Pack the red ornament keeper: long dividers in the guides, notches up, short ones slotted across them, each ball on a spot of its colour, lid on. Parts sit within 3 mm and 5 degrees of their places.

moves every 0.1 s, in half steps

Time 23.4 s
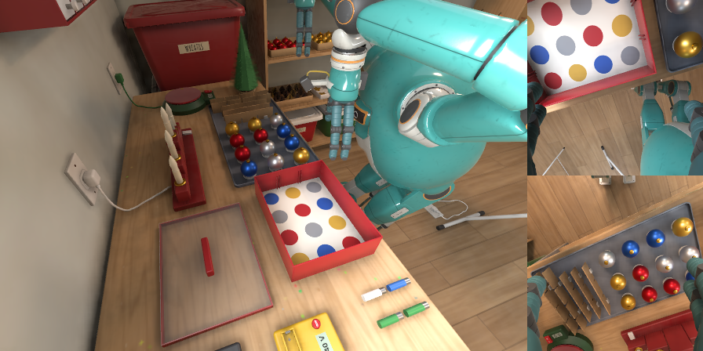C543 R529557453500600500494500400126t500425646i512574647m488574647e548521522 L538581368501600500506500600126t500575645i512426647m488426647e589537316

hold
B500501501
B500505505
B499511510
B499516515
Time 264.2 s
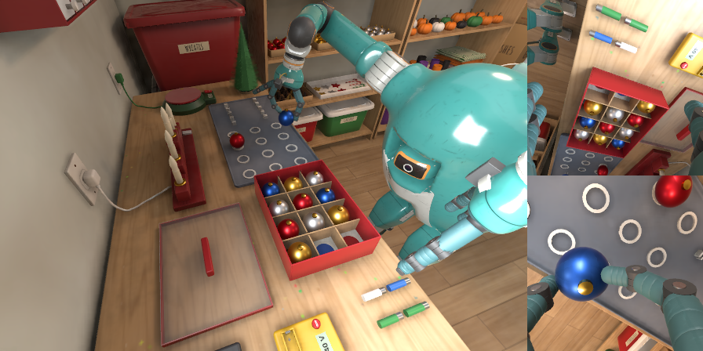C543 R512602436478597508414477545094t500439646i512497637m488605627e551551501 L560581300485597521419500441126t500575645i512426647m488426647e640529265

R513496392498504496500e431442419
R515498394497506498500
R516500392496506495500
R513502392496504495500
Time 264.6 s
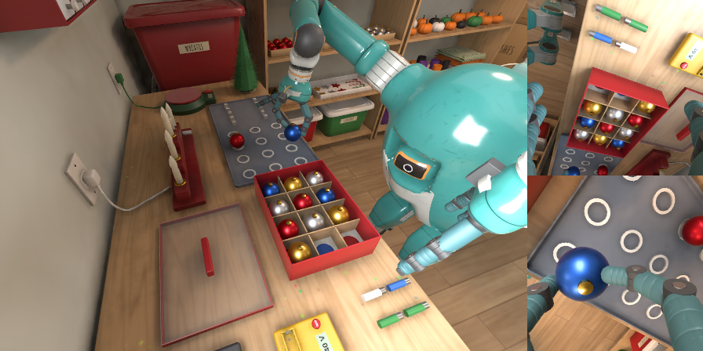C543 R516601410482598508415480549094t500439646i512497637m488605627e536539482 L560581300485597521419500441126t500575645i512426647m488426647e640529265

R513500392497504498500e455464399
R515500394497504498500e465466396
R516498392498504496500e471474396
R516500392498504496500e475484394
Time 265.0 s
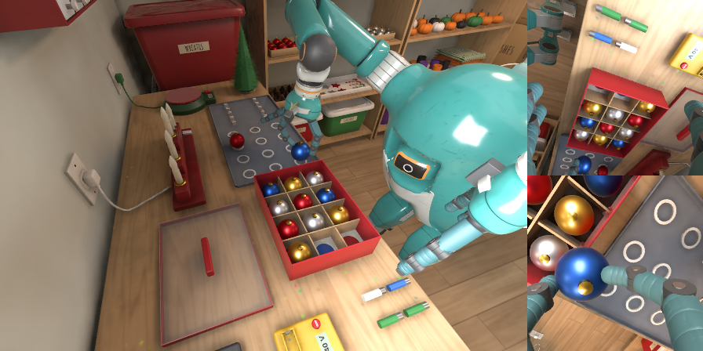C543 R519601387484598508416483552094t500439646i512497637m488605627e528533459 L560581300485597521419500441126t500575645i512426647m488426647e640529265

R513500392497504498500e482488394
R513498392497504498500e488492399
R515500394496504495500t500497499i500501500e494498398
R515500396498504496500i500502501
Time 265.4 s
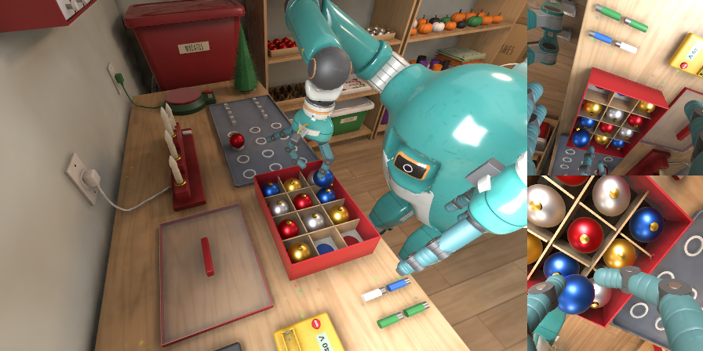C543 R522601364488599507418486555087t500443646i512492633m488605627e525531436 L560581300485597521419500441126t500575645i512426647m488426647e640529265

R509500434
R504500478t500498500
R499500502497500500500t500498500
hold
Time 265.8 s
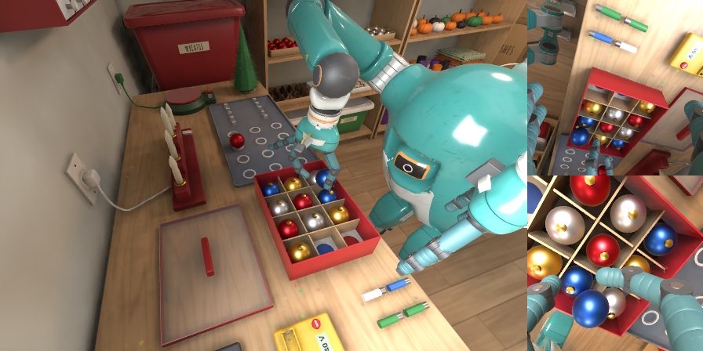C543 R523601358488599506418486556091t500440646i512493634m488605627e525531428 L560581300485597521419500441126t500575645i512426647m488426647e640529265

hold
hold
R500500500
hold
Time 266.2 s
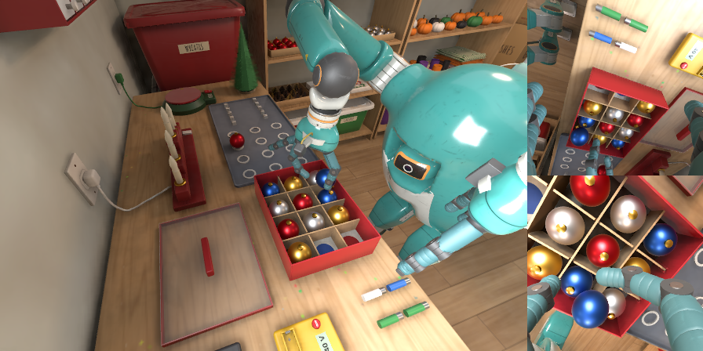C543 R523601358488599506418486555092t500440646i512493634m488605627e525531428 L560581300485597521419500441126t500575645i512426647m488426647e640529265

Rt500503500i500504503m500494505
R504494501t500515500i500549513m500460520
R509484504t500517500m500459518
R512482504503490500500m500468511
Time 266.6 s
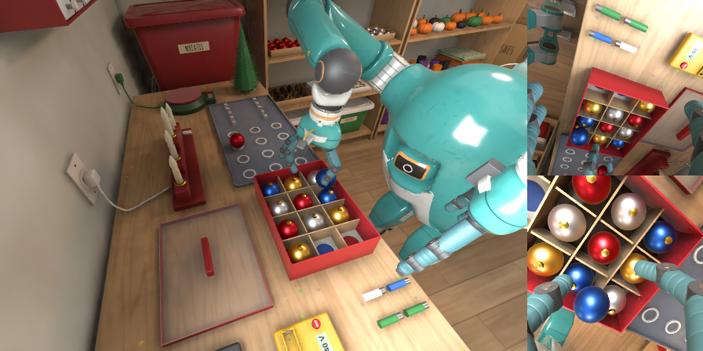C543 R524600358488599506418486555081t500451646i512526647m488575644e526531429 L560581300485597521419500441126t500575645i512426647m488426647e640529265

R512490504506476502500t500501500i500516500m500482502
R516498505510468503500t500498500m500486501
R522500507512466504500t500499499m500487500
R526500509512464504500t500501500m500488500
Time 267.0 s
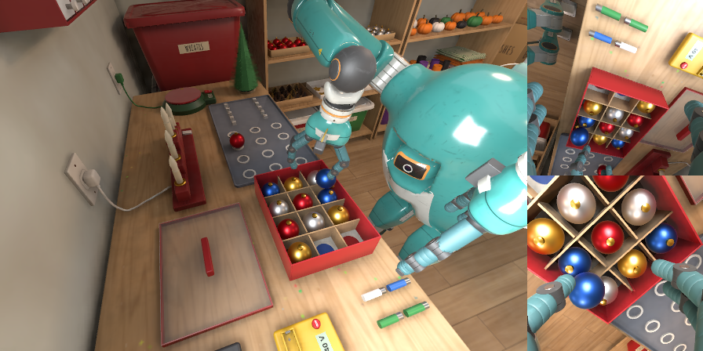C543 R528599360483598510407481533075t500454645i512541647m488552647e526530428 L560581300485597521419500441126t500575645i512426647m488426647e640529265

R527500510512464501500t500502500m500489500
R527500510512464501500t500502500m500495500
R526502509510464503500t500502500m500495500e508492493
R526500509510464503500t500502500i500498500e508490493
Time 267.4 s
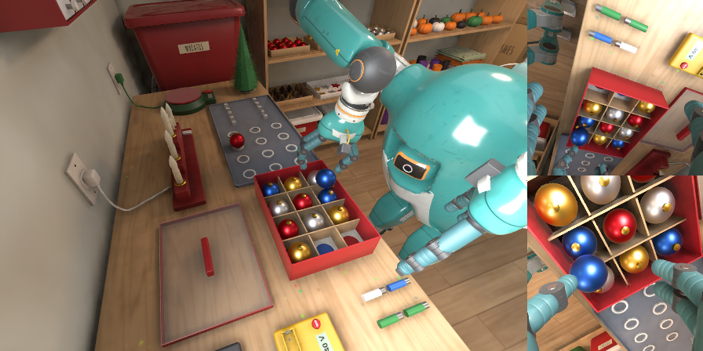C543 R534599362479597513403478505069t500456645i512542647m488544646e527529426 L560581300485597521419500441126t500575645i512426647m488426647e640529265

R526500509512464501500t500500501i500501500m500499500e505494494
R526500509512464501500t500501500i500501500m500499500
R526502509510464503500i500501500
R523500510510464503500
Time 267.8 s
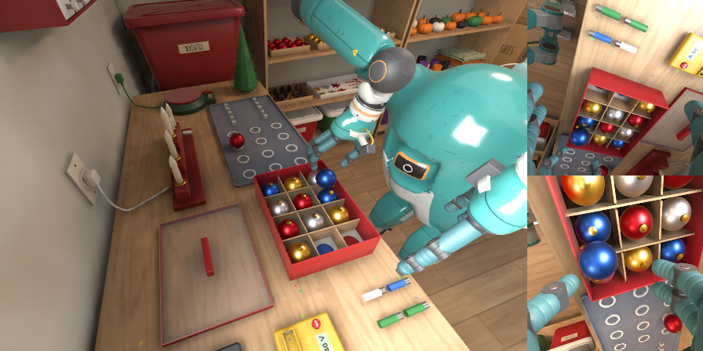C543 R539599364473595514406477477068t500457646i512542647m488543646e528528425 L560581300485597521419500441126t500575645i512426647m488426647e640529265

R520502507510464503500
R516508505510470503500
R518514506509476502500
R517520508504484501500
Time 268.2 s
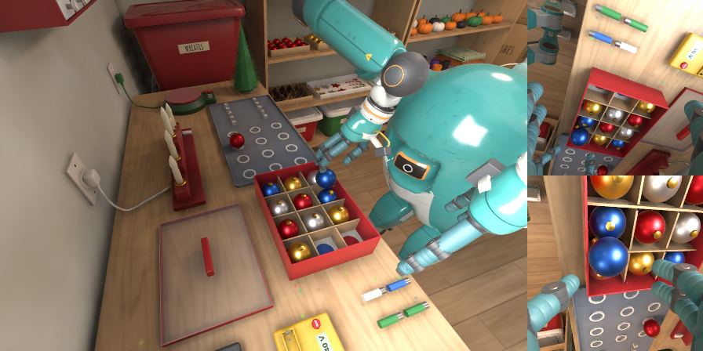C543 R543601366469594514413478456067t500457646i512542647m488542646e529528423 L560581300485597521419500441126t500575645i512426647m488426647e640529265

R511526506
R504522501
hold
R500502500
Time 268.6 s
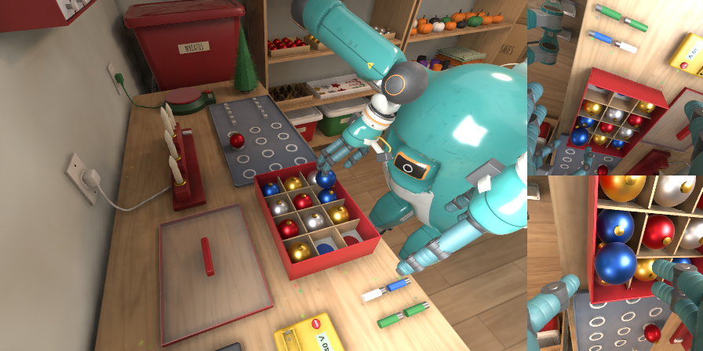C543 R544604366468594514414477455067t500457646i512542647m488542646e528529422 L560581300485597521419500441126t500575645i512426647m488426647e640529265

hold
hold
R499498502501496498500
R498494503501490498500
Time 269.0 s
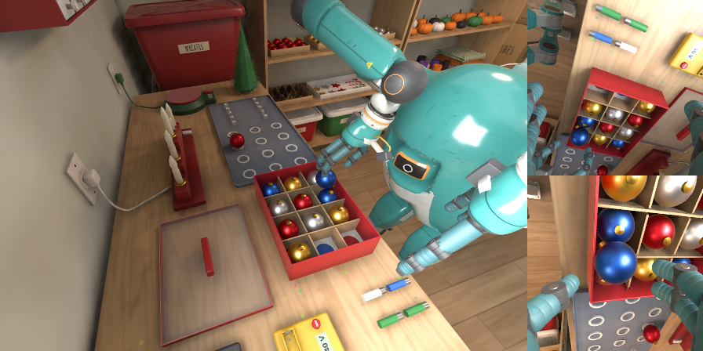C543 R544604366469594514414478454067t500457646i512542647m488542646e528529422 L560581300485597521419500441126t500575645i512426647m488426647e640529265

R498494503502482497500
R498496503502474494500e495504516
R498498503503468492500
R498500503503464492500
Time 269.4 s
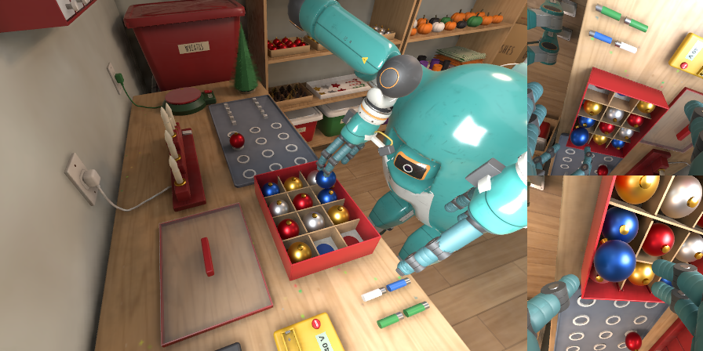C543 R543603367470595510423482439067t500457646i512542647m488542646e526530426 L560581300485597521419500441126t500575645i512426647m488426647e640529265

R496500502503464492500
R496500502505466494500
R496500505505466494500
R496500505503466492500
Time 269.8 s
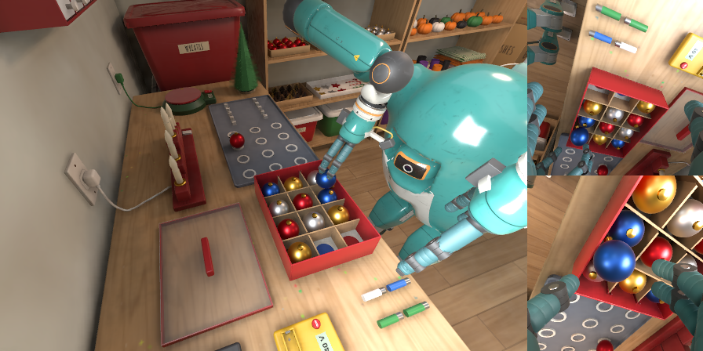C543 R542603368474596504443489418067t500457646i512542647m488542646e524533430 L560581300485597521419500441126t500575645i512426647m488426647e640529265

R495500504503466492500
R495500504503466492500e494508521
R495500504503466492500
R496500505503466492500
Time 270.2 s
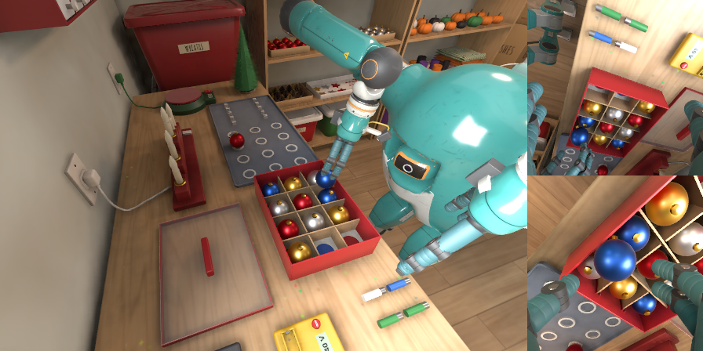C543 R542603368479598501465493406067t500457646i512542647m488542646e522536435 L560581300485597521419500441126t500575645i512426647m488426647e640529265

R498500503503464492500
R496500502503464492500
R495500504504466495500
R495500504505466494500
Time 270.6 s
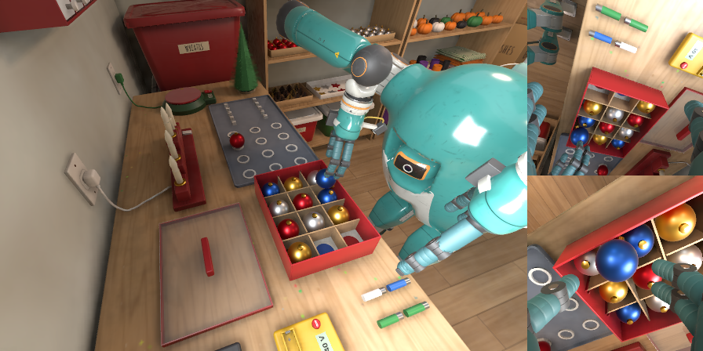C543 R541603369484599498491497400067t500457646i512542647m488542646e520540438 L560581300485597521419500441126t500575645i512426647m488426647e640529265

R496500502503466492500
R496500502503466492500
R498502503502474494500
R499506502502484497500
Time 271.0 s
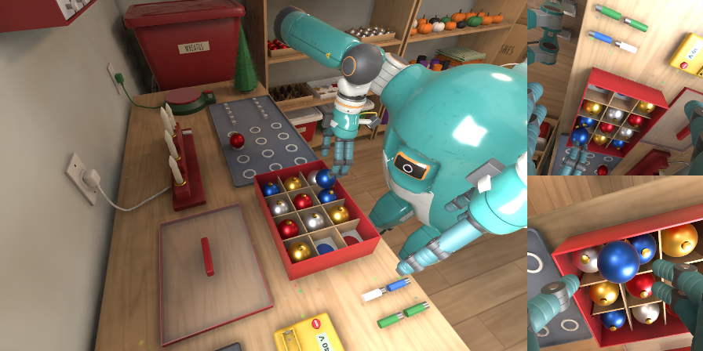C543 R540603369490599497513498401067t500457646i512542647m488542646e518543441 L560581300485597521419500441126t500575645i512426647m488426647e640529265

R499506502
hold
hold
R500502500
R498518496
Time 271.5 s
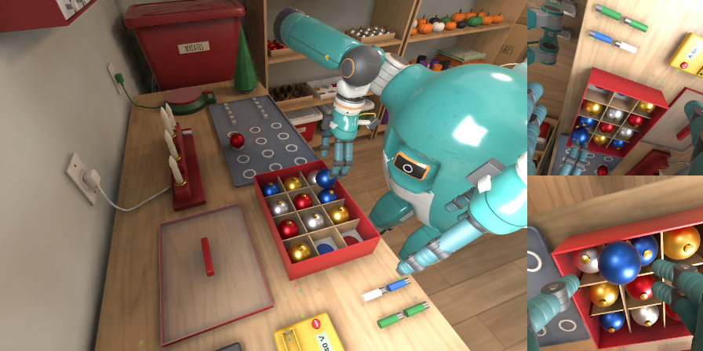C543 R540604369490599498514499401067t500457646i512542647m488542646e518544441 L560581300485597521419500441126t500575645i512426647m488426647e640529265

R498536493498500499500
R496538495e495514494
R497532498
R498528499
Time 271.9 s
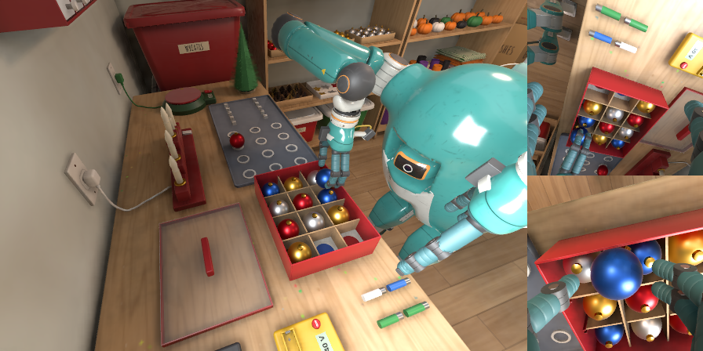C543 R540611369490599497514498401067t500457646i512542647m488542646e517547439 L560581300485597521419500441126t500575645i512426647m488426647e640529265

R498526499
R498516499
hold
R500500500
hold
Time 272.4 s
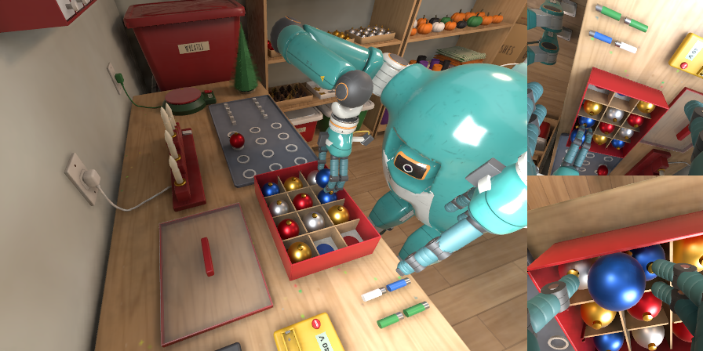C543 R539615368490599497514498401067t500457646i512542647m488542646e516549439 L560581300485597521419500441126t500575645i512426647m488426647e640529265

Rt500504500i500496500m500496500
Rt500512500i500488500m500488500
Rt500512500i500488500m500488500
Rt500510500i500489500m500489500
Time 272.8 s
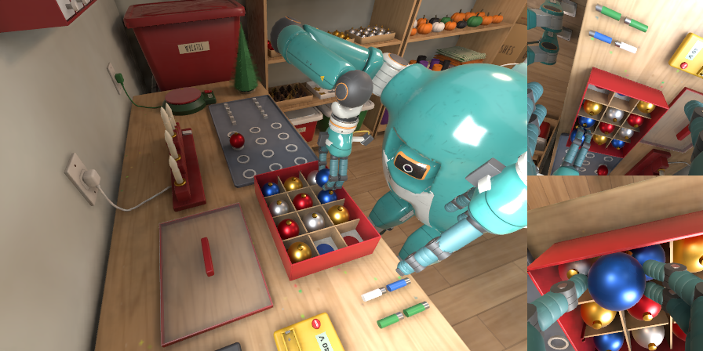C543 R539615368490599497514498401047t500467646i512532647m488532647e516549439 L560581300485597521419500441126t500575645i512426647m488426647e640529265

Rt500504499i500497499m500497499
Rt500506498i500496499m500496499
Rt500508498i500495499m500496499
Rt500508498i500493499m500494499
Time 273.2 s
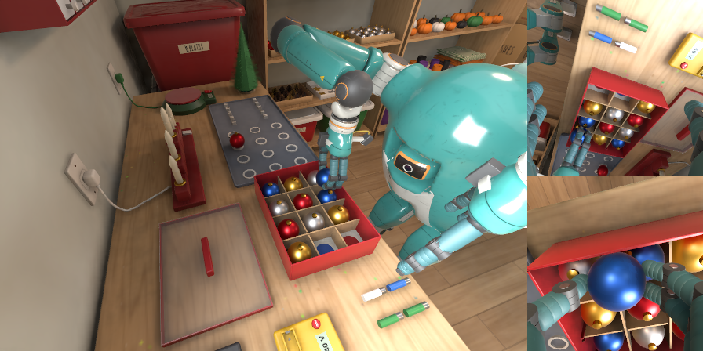C543 R539615368490599497514498401045t500469645i512532647m488531646e516549439 L560581300485597521419500441126t500575645i512426647m488426647e640529265

hold
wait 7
R500498500
R500494500
R500488500
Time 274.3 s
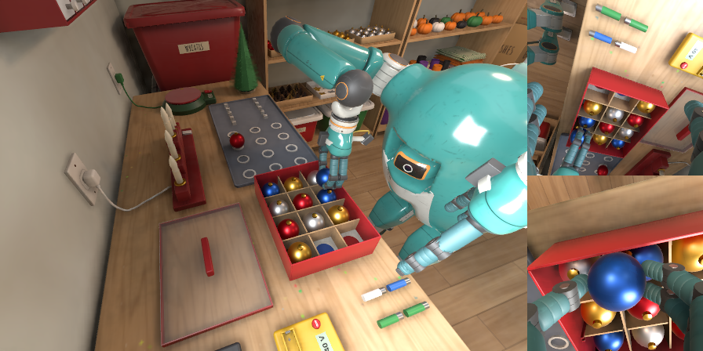C543 R539614368490599497514498401045t500469645i512531647m488531646e516548439 L560581300485597521419500441126t500575645i512426647m488426647e640529265

R500482500
R500478500
R500466500
R500456500
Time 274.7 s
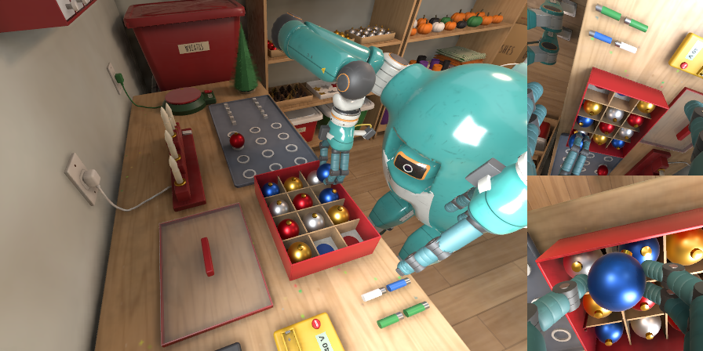C543 R539609368490599497514498401045t500469645i512531647m488531646e517546440 L560581300485597521419500441126t500575645i512426647m488426647e640529265

R500458500
R500468500
R500482500
hold
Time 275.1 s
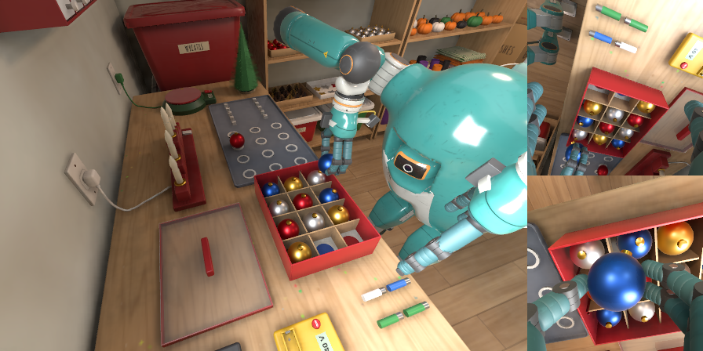C543 R539602368490599497514498401045t500469645i512531647m488531646e518543440 L560581300485597521419500441126t500575645i512426647m488426647e640529265

hold
R486502512500498493500
R470502527499496484500
R452502544498494476500e499526569
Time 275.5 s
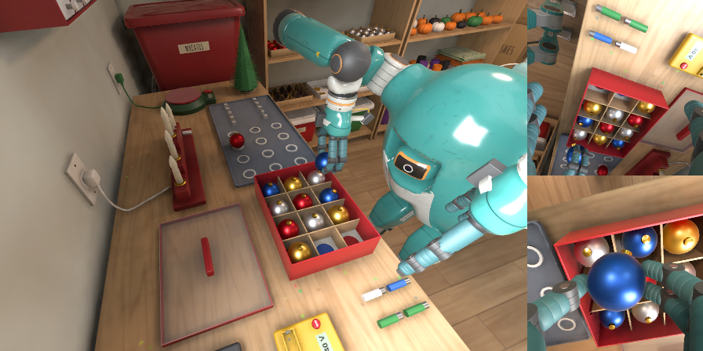C543 R537602371496600497515497401045t500469645i512531647m488531646e518546445 L560581300485597521419500441126t500575645i512426647m488426647e640529265

R441502556497492470500
R434502561498490466500
R430504563499490464500
R429504565499490464500
